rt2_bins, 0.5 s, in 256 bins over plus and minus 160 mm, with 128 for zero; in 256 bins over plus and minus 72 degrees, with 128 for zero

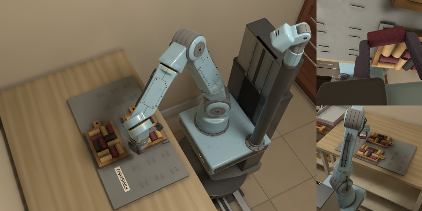R 467 100 93, 0 0 -100, 40 -92 0, 47. Camera 703 745 1408, -25 -50 -83, -90 43 0

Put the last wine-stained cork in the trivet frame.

0 96 58 130 128 129 192 122
